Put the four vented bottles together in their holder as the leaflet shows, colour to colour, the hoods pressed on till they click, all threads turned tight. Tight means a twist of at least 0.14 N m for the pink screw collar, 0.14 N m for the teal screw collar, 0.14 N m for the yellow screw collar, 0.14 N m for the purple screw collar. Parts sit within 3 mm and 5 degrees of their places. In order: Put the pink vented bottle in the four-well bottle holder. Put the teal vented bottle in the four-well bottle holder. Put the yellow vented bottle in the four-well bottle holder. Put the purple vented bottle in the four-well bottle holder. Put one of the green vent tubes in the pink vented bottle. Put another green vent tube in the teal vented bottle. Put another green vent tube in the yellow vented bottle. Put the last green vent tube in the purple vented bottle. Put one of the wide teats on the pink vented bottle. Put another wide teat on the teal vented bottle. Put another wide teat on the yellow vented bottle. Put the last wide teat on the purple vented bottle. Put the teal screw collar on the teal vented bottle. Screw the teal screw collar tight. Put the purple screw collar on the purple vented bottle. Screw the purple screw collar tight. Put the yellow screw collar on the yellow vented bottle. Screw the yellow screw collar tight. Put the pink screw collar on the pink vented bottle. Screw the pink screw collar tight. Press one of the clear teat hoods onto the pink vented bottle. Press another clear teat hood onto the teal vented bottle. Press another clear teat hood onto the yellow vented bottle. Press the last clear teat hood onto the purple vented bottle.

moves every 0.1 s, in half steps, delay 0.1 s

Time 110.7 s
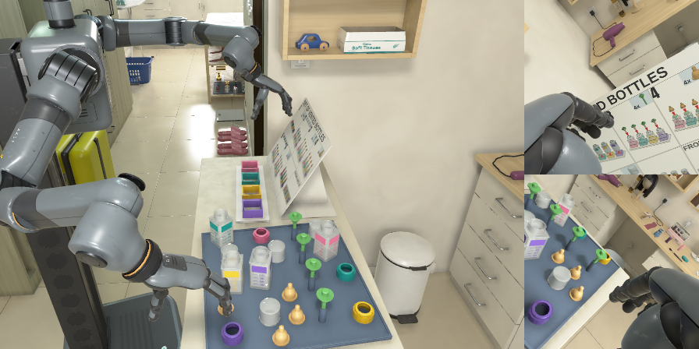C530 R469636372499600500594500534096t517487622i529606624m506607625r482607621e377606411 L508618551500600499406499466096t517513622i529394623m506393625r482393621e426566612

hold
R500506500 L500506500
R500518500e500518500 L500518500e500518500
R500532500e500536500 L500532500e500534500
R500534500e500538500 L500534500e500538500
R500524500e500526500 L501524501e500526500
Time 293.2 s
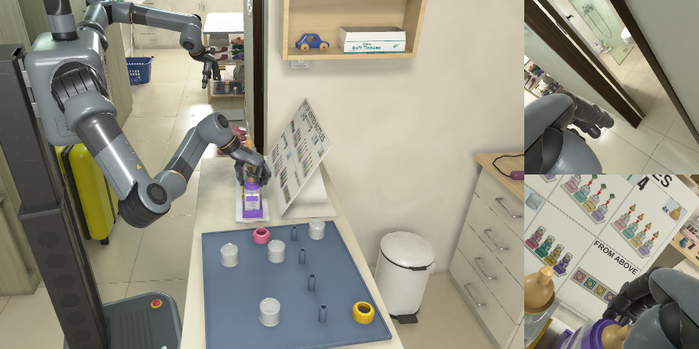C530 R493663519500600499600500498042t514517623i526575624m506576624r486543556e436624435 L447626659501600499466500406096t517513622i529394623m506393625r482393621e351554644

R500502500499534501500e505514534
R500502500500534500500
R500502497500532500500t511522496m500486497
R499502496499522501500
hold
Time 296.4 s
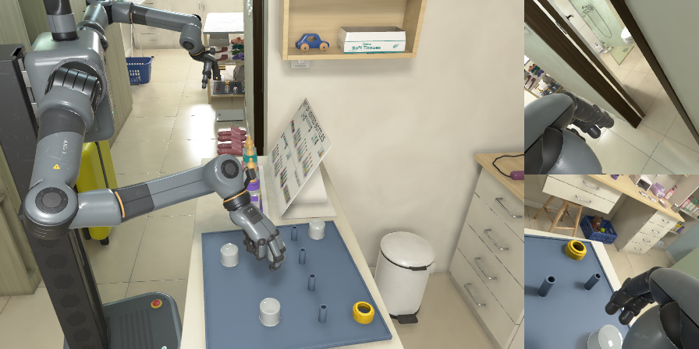C530 R502660428499600500574501433065t517506624i527587624m506588624r487540567e401609406 L447626659501600499466500406096t517513622i529394623m506393625r482393621e351554644

R525510396500514500500
R526508397499514499500
R529508397499514499500e517492497
R529510397499514499500e524490496
R532508400499512499500e531494501
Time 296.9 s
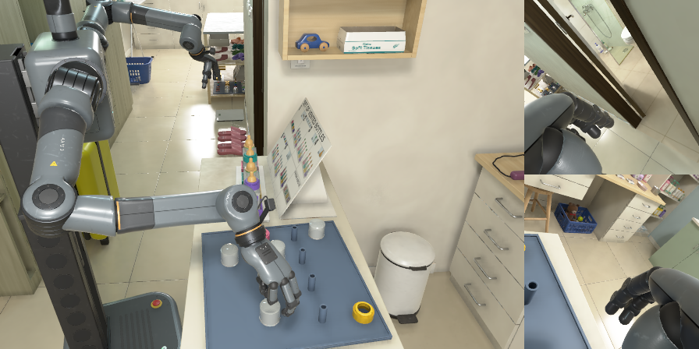C530 R509662399499600500564501423065t517506624i527587624m506588624r487540567e403607405 L447626659501600499466500406096t517513622i529394623m506393625r482393621e351554644

R533508402499512499500e538496505
R533510402499514499500e547498508
R534514403499514501500e554498512
R534516412497512500500
R531516423499510499500
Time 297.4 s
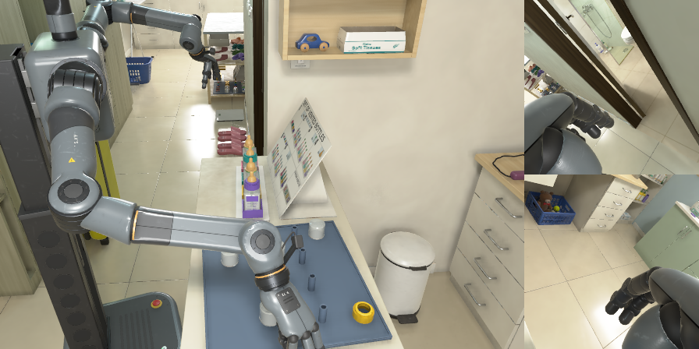C530 R518665371499600500554501416065t517506624i527587624m506588624r487540567e414605406 L447626659501600499466500406096t517513622i529394623m506393625r482393621e351554644

R522518445499508499500
R515518469499506499500
R507512487
hold
R499500501
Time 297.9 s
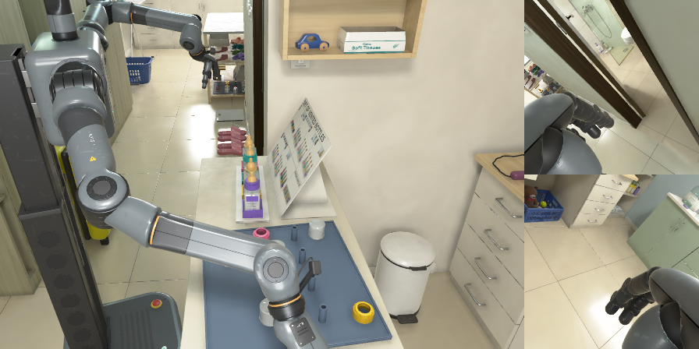C530 R523669360499600500549501413065t517506624i527587624m506588624r487540567e426606411 L447626659501600499466500406096t517513622i529394623m506393625r482393621e351554644

hold
B500500501
B500500510
B500500527
R503498503 L497500503 B500500545
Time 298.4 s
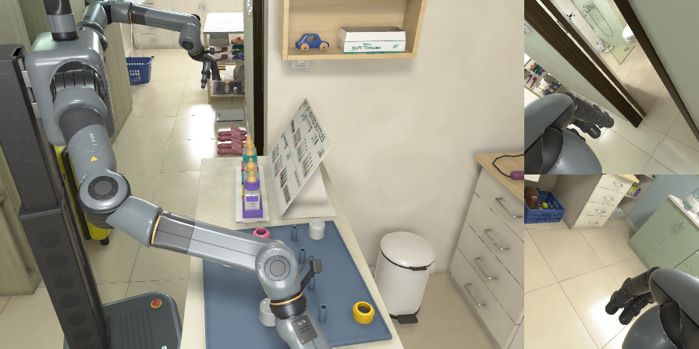C530 R525670363500600500551500414065t517506624i527587624m506588624r487540567e426607412 L445625660500600499468500405096t517513622i529394623m506393625r482393621e350554644

R503496506 B500500558
R501496507 B500500562
L497502503 B500500561
B500500552
R499502496 B500500539
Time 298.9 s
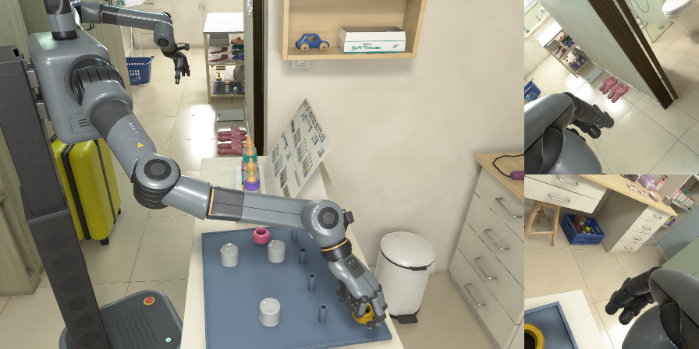C530 R555669403500600500568500427065t517506624i527587624m506588624r487540567e447607428 L411626675501600499489499401096t517513622i529394623m506393625r482393621e324554639

L501498496 B500500521
R499502496 L503498497
R497502494500500500500 L506498497
hold
L500500500
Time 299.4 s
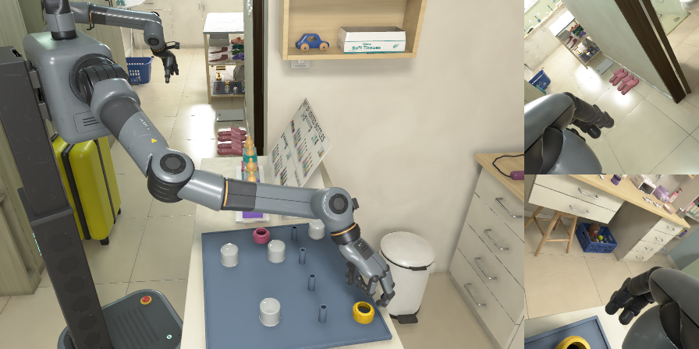C530 R560670413499600499572500431065t517506624i527587624m506588624r487540567e453607434 L402626677501600499494499400096t517513622i529394623m506393625r482393621e314554636

R501498501
hold
hold
hold
R503520503
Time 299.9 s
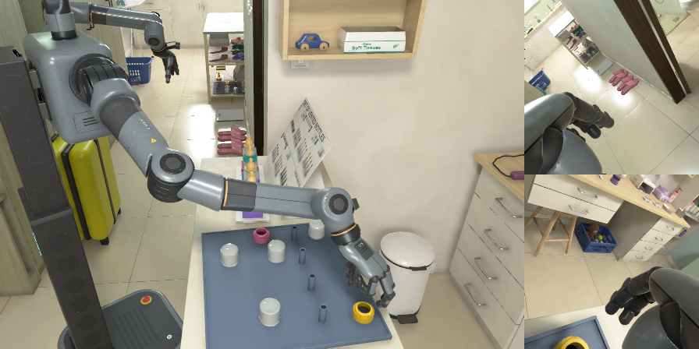C530 R560669413500600500572500431065t517506624i527587624m506588624r487540567e453607434 L402626677501600499494500400096t517513622i529394623m506393625r482393621e315554636

R506540509500498500500
R507548510
R507544510500498500500
R504524507
R500506503
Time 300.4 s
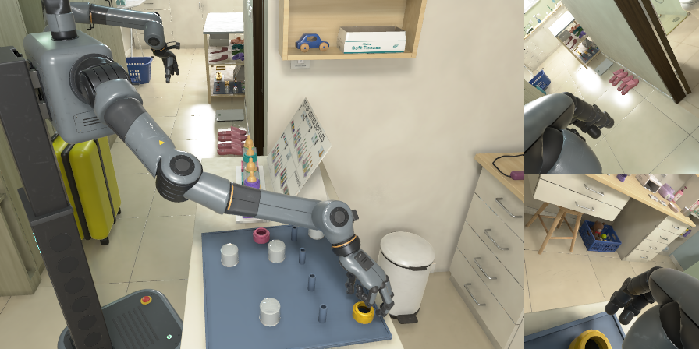C530 R562680415499600500573501432065t517506624i527587624m506588624r487540567e455610440 L402626677501600500494500400096t517513622i529394623m506393625r482393621e315554636

hold
hold
hold
hold
R500500497
R499500496 L501500499
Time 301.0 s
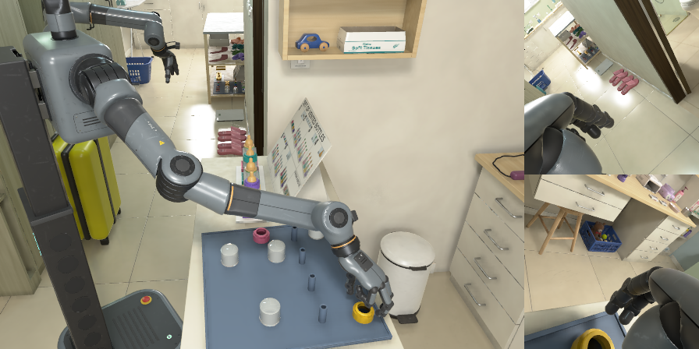C530 R562680415499600500573500432065t517506624i527587624m506588624r487540567e456611440 L402626677501600500494500400096t517513622i529394623m506393625r482393621e315554636

R499500496
R500500500 L499500501
L499500501
hold
R500508500t500505500i499494500m500495500
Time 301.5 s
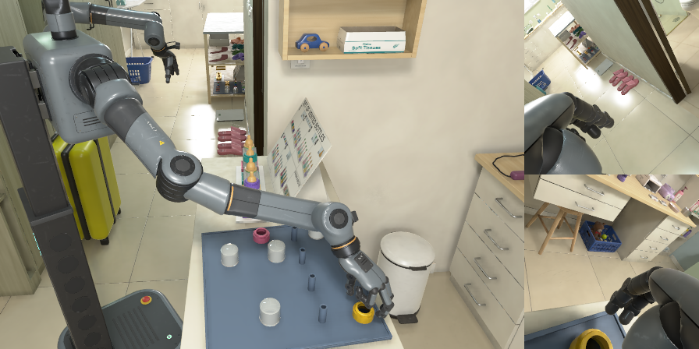C530 R562680415499600500573500432065t517506624i527587624m506588624r487540567e456610440 L402626677501600500494500400096t517513622i529394623m506393625r482393621e315554636

R500524500
R499532501t500505500i499494500m500495500
R500532503t500504500i499495500m500495500
R500524500t500504500i499495500m500495500
R500510500t500504500i500495500m500495500
